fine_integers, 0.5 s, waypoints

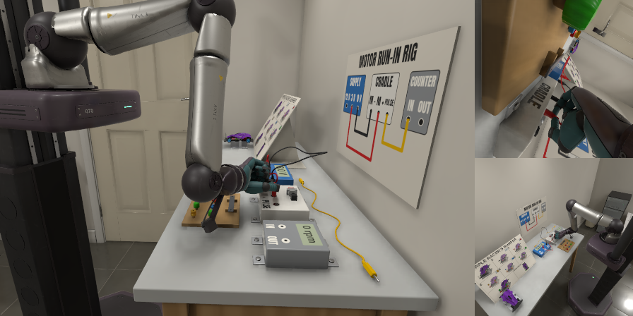R 548 138 67, 85 47 -23, -49 87 -4, 0, tips 15 37 105, 19 55 108, 6 45 63, -10 43 56, -22 42 51. Base. Camera 628 -470 315, -28 92 -28, 95 30 1
54838,13775,6674,-4862,17469,3268,0,1468,3715,10518,1874,5454,10796,616,4526,6288,-985,4275,5603,-2159,4151,5079,0,0,0

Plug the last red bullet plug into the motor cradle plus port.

54946,13771,6990,-4872,17460,3222,13,2065,5551,9350,2295,3595,9498,614,4496,6277,-1015,4215,5632,-2122,4153,5075,2,-5,-2
